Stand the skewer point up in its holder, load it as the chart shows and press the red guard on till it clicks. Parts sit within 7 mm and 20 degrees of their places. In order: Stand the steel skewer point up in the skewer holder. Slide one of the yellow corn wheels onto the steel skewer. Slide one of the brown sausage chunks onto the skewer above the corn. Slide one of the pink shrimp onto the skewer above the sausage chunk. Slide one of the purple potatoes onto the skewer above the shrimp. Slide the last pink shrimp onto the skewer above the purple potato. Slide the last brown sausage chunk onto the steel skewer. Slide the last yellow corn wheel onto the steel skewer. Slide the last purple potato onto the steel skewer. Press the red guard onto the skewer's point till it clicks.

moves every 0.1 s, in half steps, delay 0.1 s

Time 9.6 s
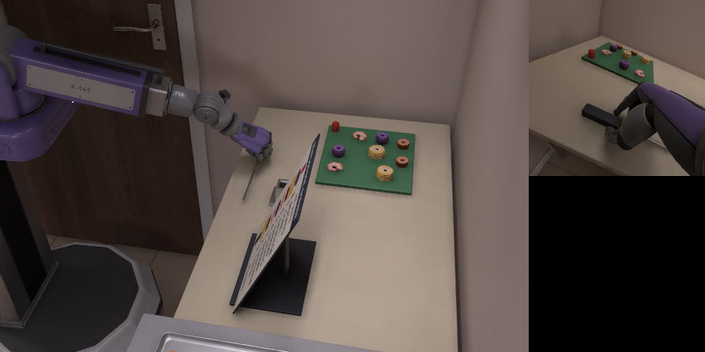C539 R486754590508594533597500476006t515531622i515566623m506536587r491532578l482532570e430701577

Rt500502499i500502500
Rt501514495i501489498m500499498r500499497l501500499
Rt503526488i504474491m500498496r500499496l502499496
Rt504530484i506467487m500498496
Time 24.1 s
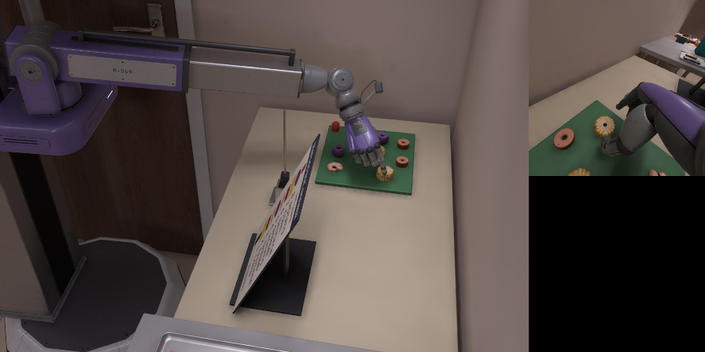C539 R564743561541591502507500400034t515512621i515584623m507536586r491532578l482532570e513695587

hold
R502508499
R508520498502502499500
R512528499
R512532499i500496500
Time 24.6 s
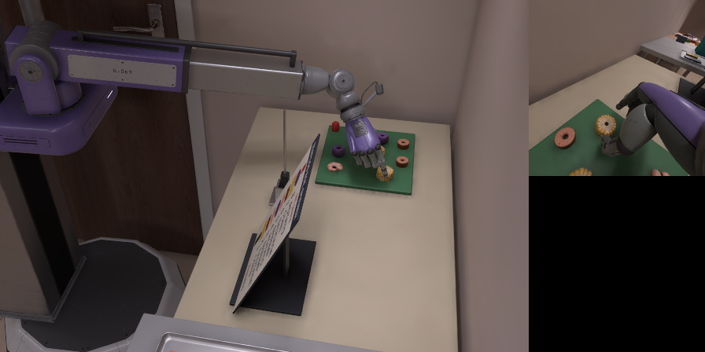C539 R565745561542591503506500400034t515512621i515584623m507536586r491532578l482532570e515698587

R510528499t500503500i500493500
R506518500t500507500i500490500
R502508499t500510500i500493500
Rt500508500i500494500
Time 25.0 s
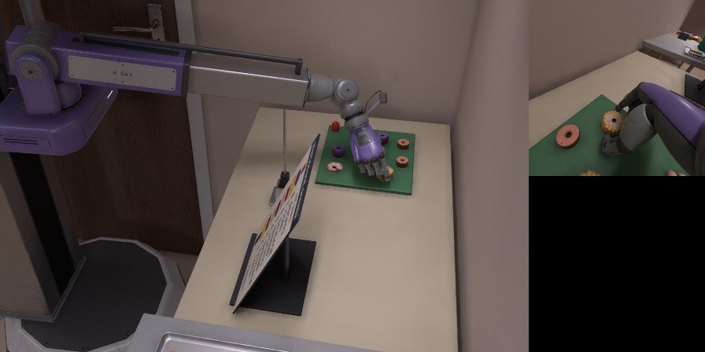C539 R567751561542591503506500400025t515516622i515576623m507536586r491532578l482532570e517702587

Rt500499501i500499500
Rt500498500i500496500r500499499
Rt501503499i501491499m500499497r500499496l501499497
Rt501509498i501489499m500498496
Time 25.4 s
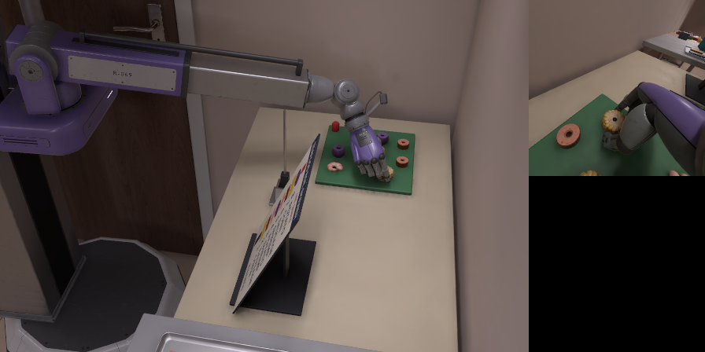C539 R567751561542591503506500400023t515517622i515574623m507536586r491531578l482532570e517702587

R498494499m500498496r500499496l502499496
R498478499t501513498i501489499m500498496r500499496l502500496
R497456497i501488498m500498496r500499496l502500496
R486430496500502500500t500514497i501487498m500499496r500499496l501499496
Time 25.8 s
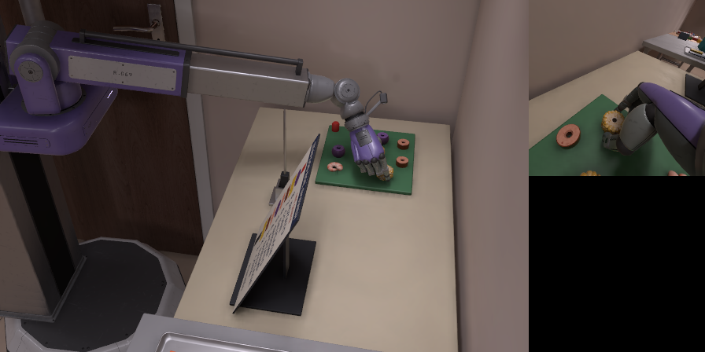C539 R567749561542591503506500400020t515518622i516572623m507533581r492530574l483531564e516699587

R473414493500506500500m500499496r500499496l500499496
R454406486500512500500t500513497m500499496r500499496l500499496
R441406482500516500500t501512498m500499496r500499496
R430408481500520500500m500499496r500499496l500501498
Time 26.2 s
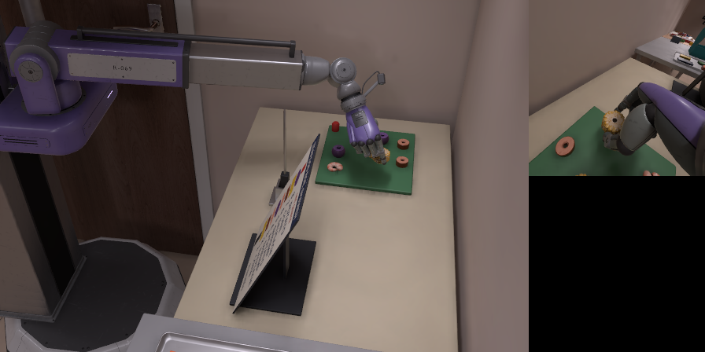C539 R561731559542591500500500400019t515518622i515572623m507532576r492529569l483530559e510682587

R426410480501520502500t501513498m500500496r500500496
R425414478501520502500
R423414476500522500500
R423416478498522501500m500501498r500500497l501500500
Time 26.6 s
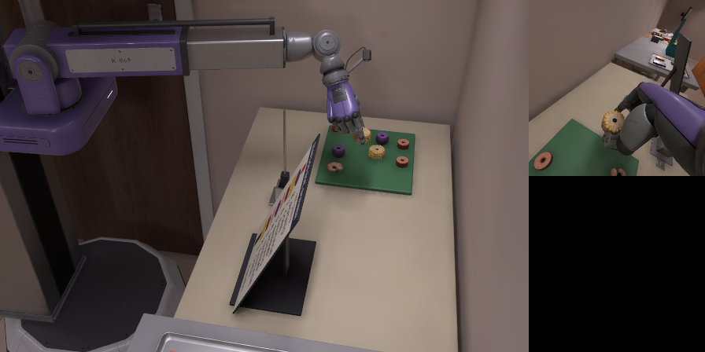C539 R547715556541591496487501401019t515518622i515571623m507532572r492529566l483531557e501670586

R423418478498522501500
R419418477500522500500
R417418478500522500500
R415424479498522501500
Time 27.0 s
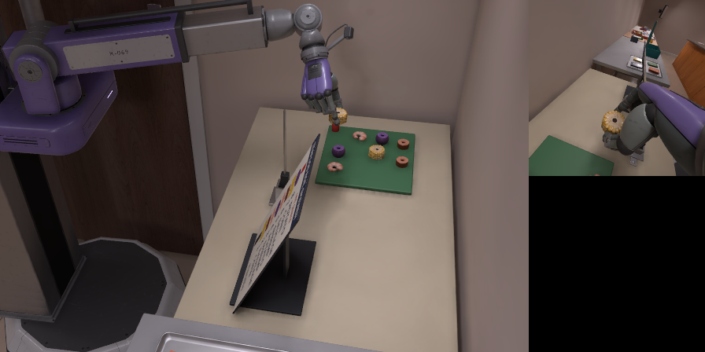C539 R529696551540591488470501405020t515518622i515572623m507533570r492529565l483531557e487653584

R410430478498522501500
R411448480500522500500
R415466481501520502500
R431486484501516502500
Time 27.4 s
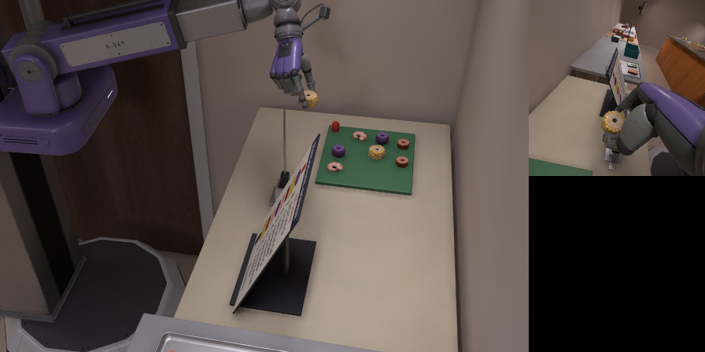C539 R510683547538591482456501410020t515518622i515572623m507533570r492528565l483531556e475643583

R449500488500512500500
R473504493500508500500
R491502496
hold
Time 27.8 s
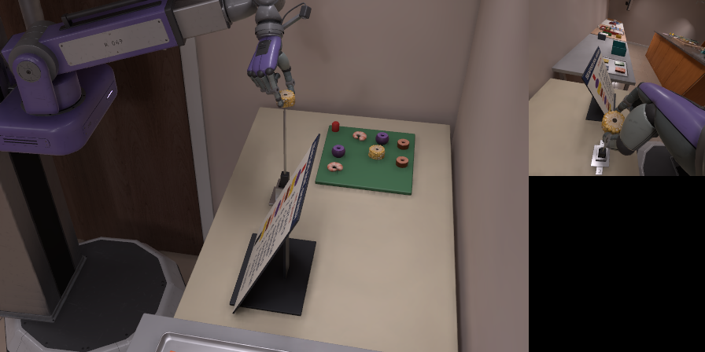C539 R502682545536591480450501414020t515518622i515572623m507533570r492528565l483531556e470644582

hold
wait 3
R498500499
hold
hold
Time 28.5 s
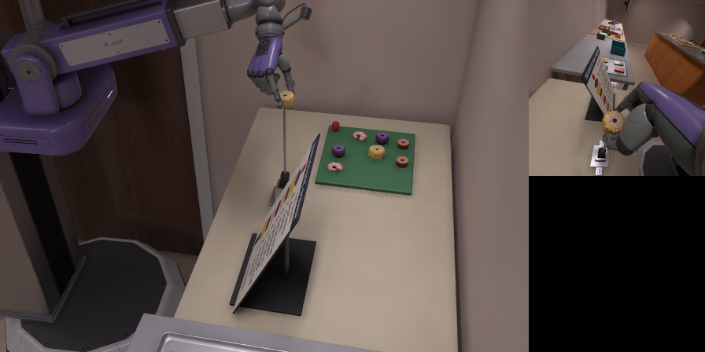C539 R502683545536591479449500414020t515518622i515572623m507533570r492528565l483531556e470644582

hold
R498510501
R498524501500498500500
R498534499
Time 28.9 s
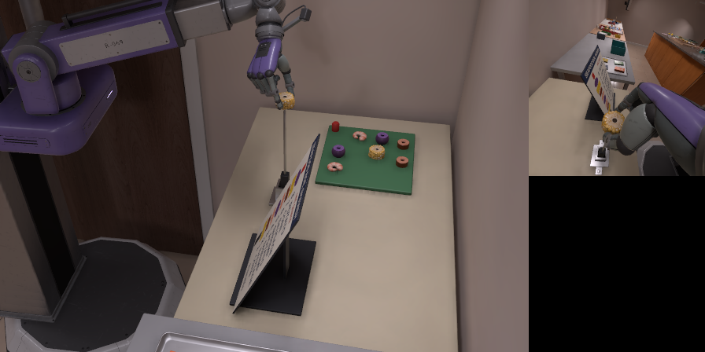C539 R502685545536591479450500413020t515518622i515572623m507533570r492528565l483531556e470646582

R498540499
R498552499
R498568499
R498586499
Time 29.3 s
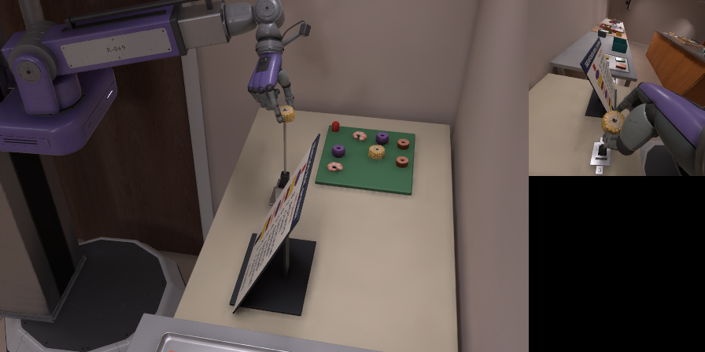C539 R501697545536591479450500413020t515518622i515572623m507533570r492528565l483531556e469656582

R498596501
R498604501
R498604501
R498596499
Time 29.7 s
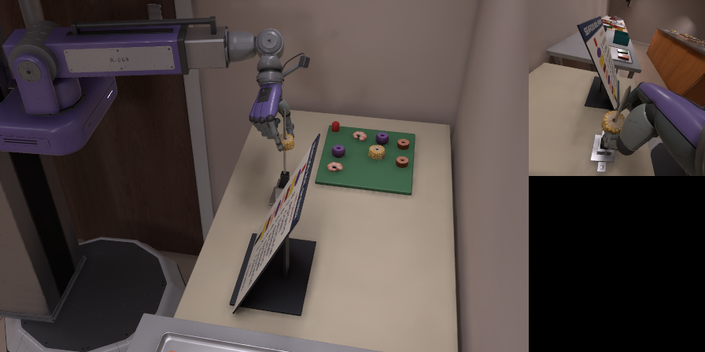C539 R501719545536591479450500413020t515518622i515572623m507533570r492528565l483531556e469674582

R498580499t501510498i501491499
R498558499t500503500i500497500r500500499
R498540501t500499500i500501500r500500501l500500501
R498520501r499500500l499500500
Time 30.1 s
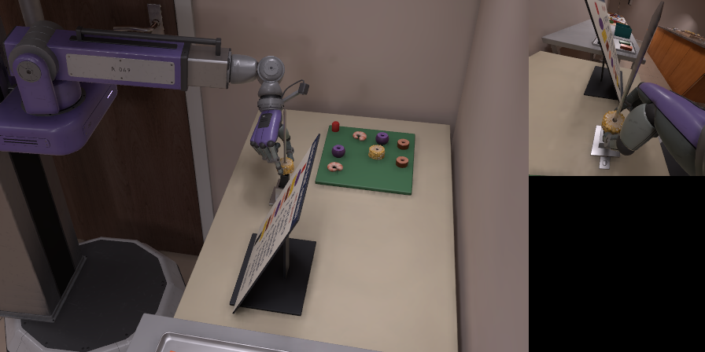C539 R501733545536591479450500413021t515517622i515573623m507533570r492528565l483531557e469685582

Rt500499500r500500499l500500499
Rt500499500i500501500r500500499l501500500
R498498499t500497500i500503500l501500500
Rt500494500i500509500m500500504r500500503l500500502
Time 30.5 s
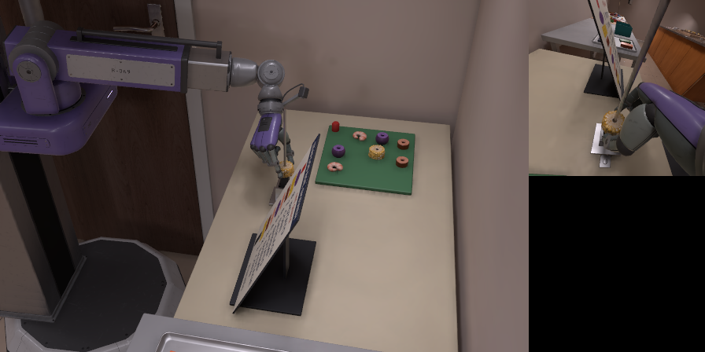C539 R501733546536591480450500413024t515515622i515575623m507533570r492528565l483531556e469686582

Rt500492500i500511500m500501505r500500505l499500509
Rt500495500m500502511r499502509l499500507
Rt500499500m499502511l500501509
Rm499502510r500501503l500501505
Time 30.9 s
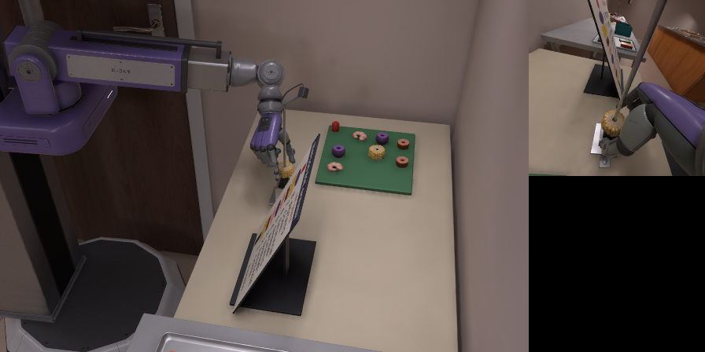C539 R501733546536591480450500413036t515508622i515585623m507534581r491530573l482531564e469686582

Ri500501500m500501503r500501503l500501502
R496496499m500501503r500501503l500501502
R487486504m500501502l500501502
R477474513l500501504
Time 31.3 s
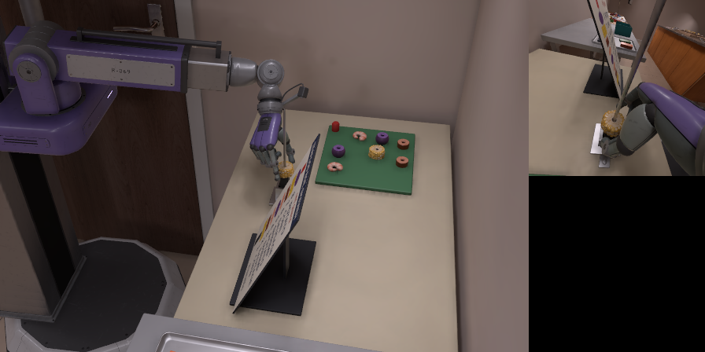C539 R501733546536591480450500413037t515509622i515586623m506535585r492531577l482532567e469686582

R469464530500498500500
R471460546500492500500
R502472564501482502500
R539488572502474501500t500501500i500498500
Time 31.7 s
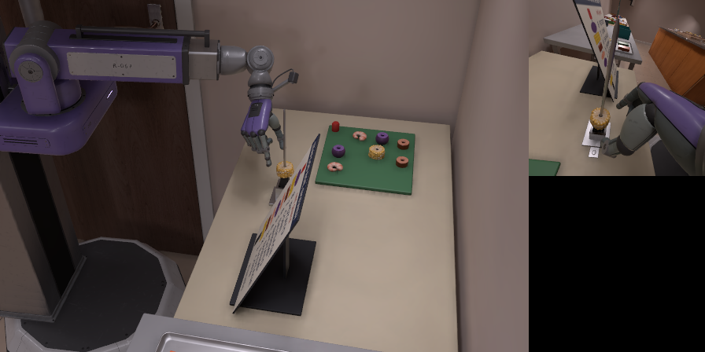C539 R496726553537591481454500411037t515509622i515586623m506536586r491531578l482532570e463680587

R572504563502468499500t500504500i500494500
R590512545502466499500i500496500
R597516526502466499500i500496500
R601518517502468499500
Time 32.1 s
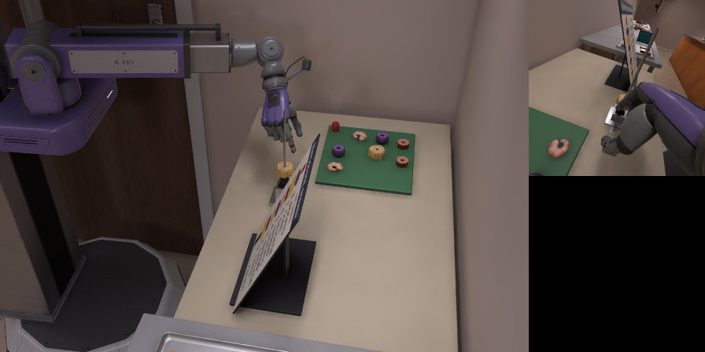C539 R514728566539592492478501403031t515513622i515581623m506536587r491531578l482532570e473681596

R601518511501468498500t500501500
R604518508501468498500t500502500
R604520506499468498500i499499500
R603520504499468498500t501503499i500494500m500500499r500500499l501500500
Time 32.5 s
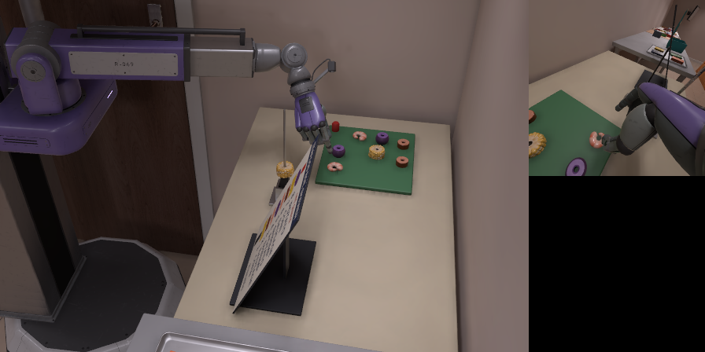C539 R536732569540592501500501400028t515515622i515580623m506536587r491531578l482532570e488684594

R601520504499468496500t500499500i500499500m500501500l500500501
R603520504501468496500t500501500i500501500
R603522504501470498500m500500501
R599524505499472498500t500501500
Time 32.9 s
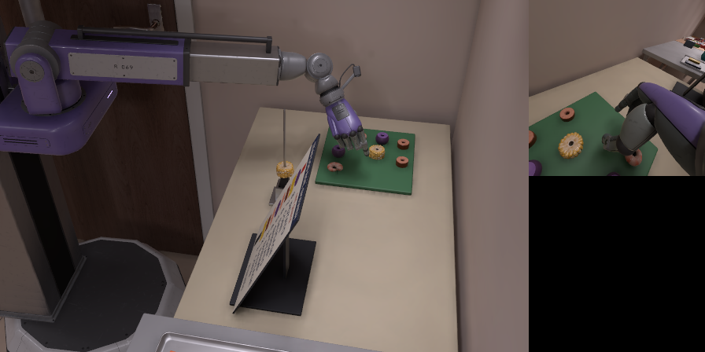C539 R558737570540591510522501403027t515516622i515579623m506537587r491531578l482532570e504689591

R591524505499474496500
R576522505499480496500
R557520504501486498500
R538518504
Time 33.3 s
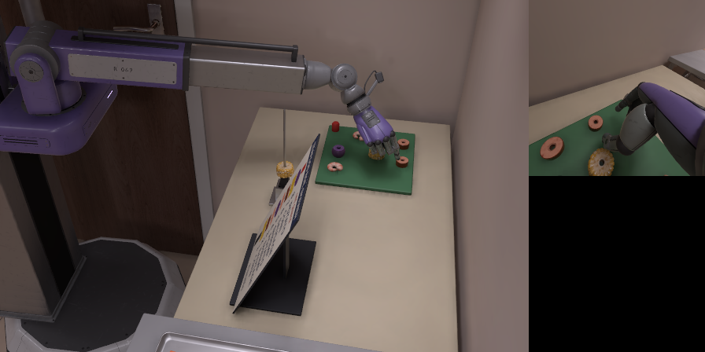C539 R575742572539591515537500407027t515516622i515579623m506536587r491531578l482532570e517694589

R519508501
hold
R499498498
hold
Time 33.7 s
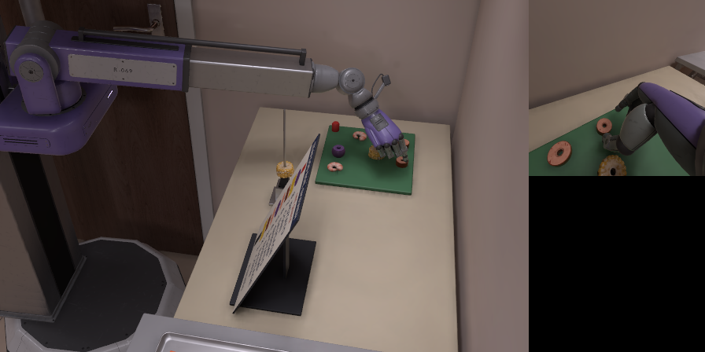C539 R578743573539591516538500407027t515516622i515579623m506536587r491531578l482532570e519695589

R499500498500498500500
R502506499
R507518502
R511526503499500498500
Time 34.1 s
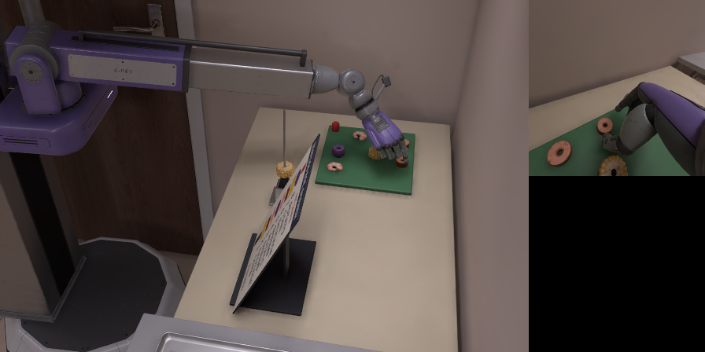C539 R579746573539591516538500408027t515516622i515579623m506536587r491531578l482532570e520697588

R512530505t500501500i500498500
R509526504t500504500i500494500
R507518502t500508500i500491500
R502510501t500510500i500489500
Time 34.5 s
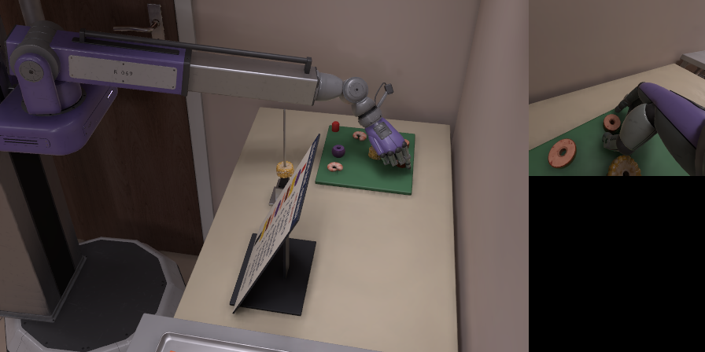C539 R581751574539591516538500408023t515518622i515575623m506536587r491531578l482532570e522702589

Rt500509500i500496500
Rt500503500i500498500
Rt500501499i500495500m500500499l501500500
R499498498t500505498i501489499m500499496r500499496l501499497
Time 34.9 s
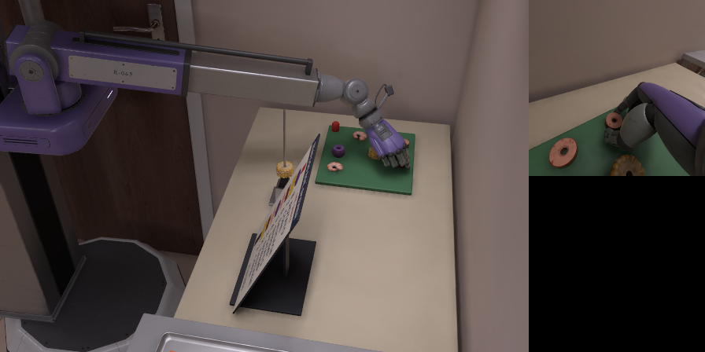C539 R581752574539591516538500408014t515524622i515569623m506536587r491531578l482532570e523703590

Rt500503498i501494499m500498496l502499496
R498494499t500507498i500494499m500498496r500499496
R498476499i500495499m500498496r500499496l501500497
R496454499m500499496r500499496l501500497
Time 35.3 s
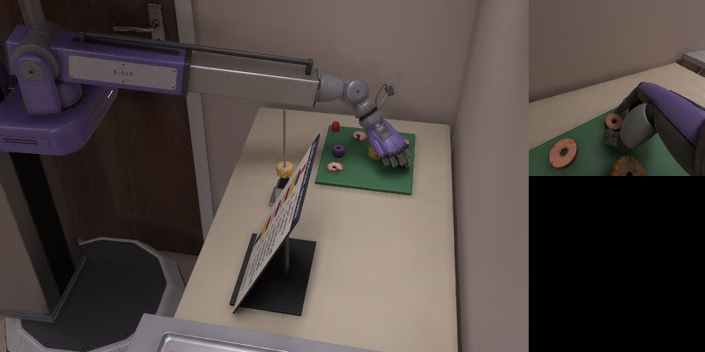C539 R581750574539591516538500408012t515524621i515567623m506534582r492530574l483531566e523702590

R486432494500504500500
R470416488500510500500t501507499m500500497r500499496l501500498
R451408481500518500500
R435412475500524500500i501494499m500499497r500500497
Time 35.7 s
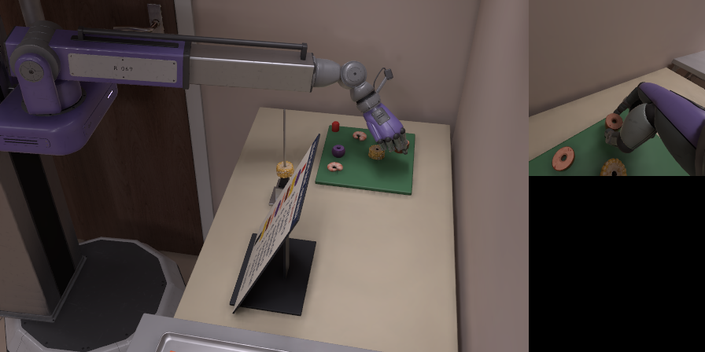C539 R577737572540591514534500406012t515524622i515567623m506534579r492529571l483531563e520692590

R425418471500528500500t501508499i501492499m500499497r500500497l501500499
R420420469500528500500t501509498i501491499m500499496r500500497l501500498
R416422468501530502500t501511497i501489498m500499496r500500496l501500497
R416424468501530502500t501512497i502488498m500500496r500500496l501500497
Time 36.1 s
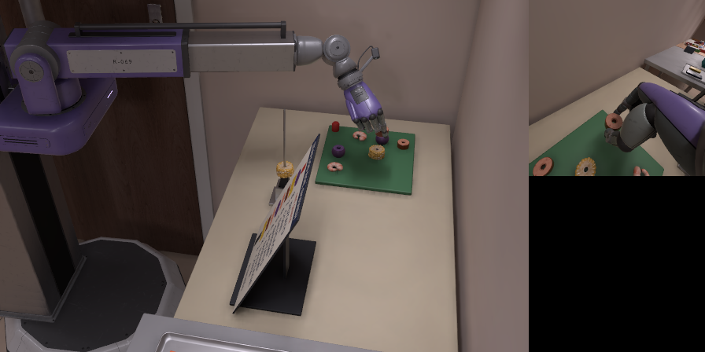C539 R562720566542590506515500401010t515525622i515567623m507533575r492529568l483531561e509677590

R416424468500530500500t501513497i502487498r499500496
R413426466500530500500m500500497
R412428467500530500500r499500497l500500499
R412428467500532500500i501489498
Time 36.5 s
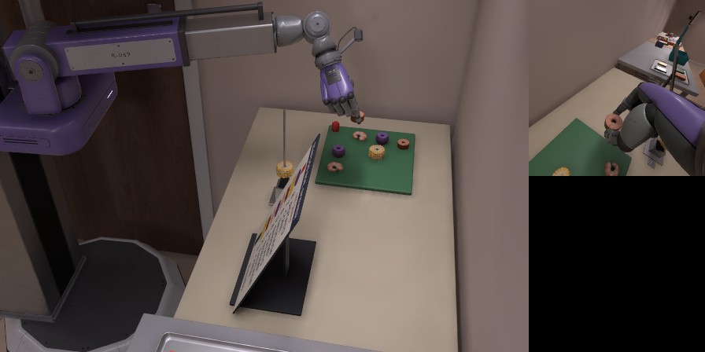C539 R541702559543590497491501400010t515524622i516565623m507533570r492529565l483531557e494660588

R412432467498532501500
R409434464498532501500
R407442464500530500500
R402448463501530502500
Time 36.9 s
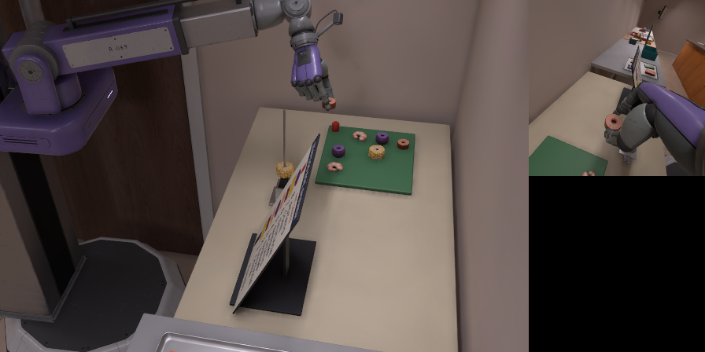C539 R523689552541590487469500405010t515524622i515565623m507533570r492529564l482531557e482649586

R405462465501528502500
R412476467499526502500
R430488474498520501500
R451496481500514500500
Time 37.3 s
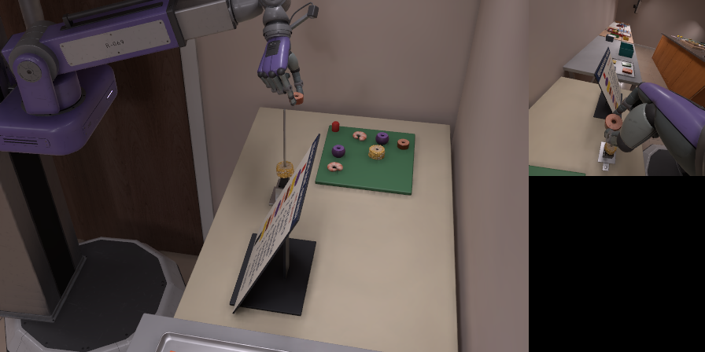C539 R505683546538590480453500412010t515524622i515565623m507533570r492529564l482531557e471645583

R474500489
R490500495t502509498i501494499r500500499
Rt501506499i500497500m500500502r500501500l501500502
Rt501507498m500500504r500501502l501500503
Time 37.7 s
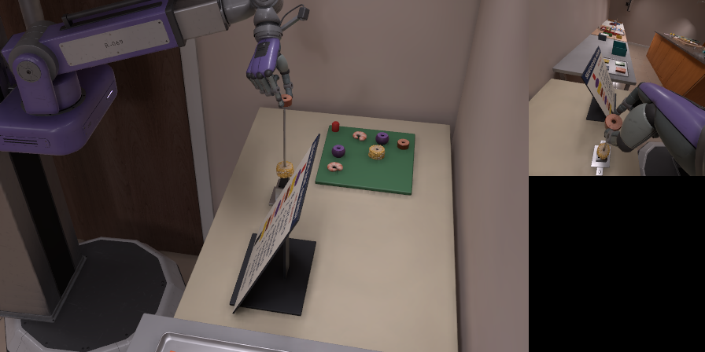C539 R501683545537590479451500413010t515524622i515566623m507533570r492529564l482531557e469645582

R499500498m500500504l501500504
R498510499499502502500m500500503r500500502l501500504
R498522499
R498530501
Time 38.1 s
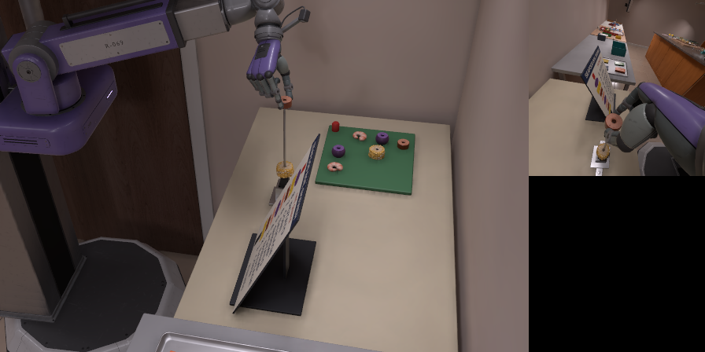C539 R501686545536591478450499414011t515524622i515567623m507533575r492529568l483530560e470647582

R498536501i501495499m500501502r499500500
R498544499
R498556499
R498570499
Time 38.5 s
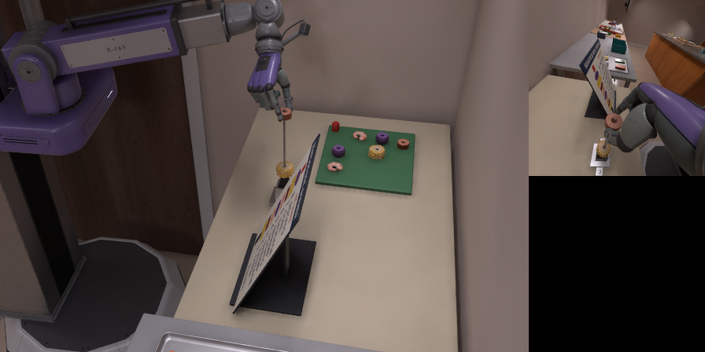C539 R501694545536591478450499414011t515525622i515568623m507534576r492529568l482530561e469653582

R498584499i500493499
R498594499t501508499i501491499m500499499r500500498
R498594499t500509498i501490499m500499497r500500497l501501499
R498586499t501510498i502489498m500499496r500500496l501500498
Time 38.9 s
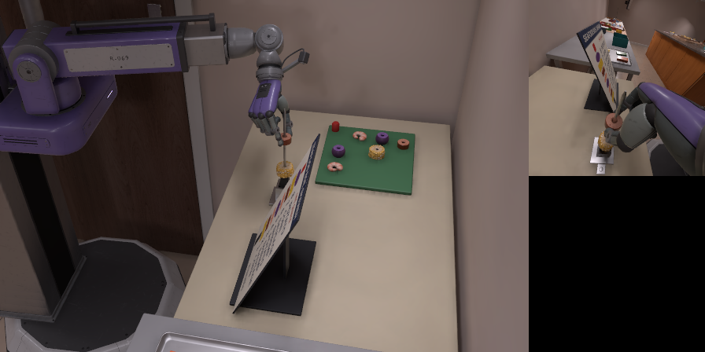C539 R501715545536591478450499414011t515525622i515567623m507533576r492529568l482531561e469671582

R496572499t501512497i502489498m500499496r500500496l501500498
R498552501t501513497i502488498m500500497r500500496l501500498
R498534501m500500497
R498518499t501511497i501489498
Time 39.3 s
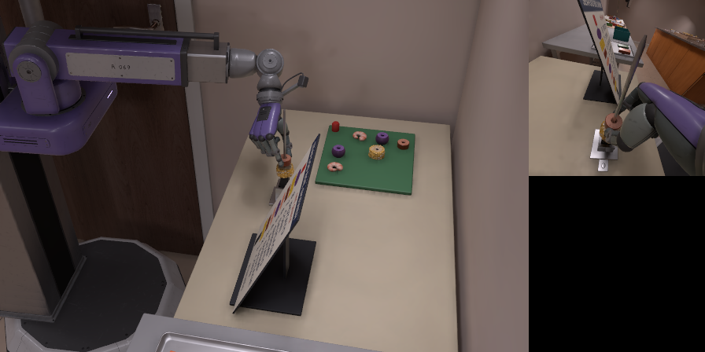C539 R501727545536591478450499414010t515525622i516567623m507532572r492529565l483531558e469680583

Rt501507498i500494499
Rt501505498i500496499m500500503r499500500l501500502
Rt501507498m500500504r500500502l501500504
Rl500500502
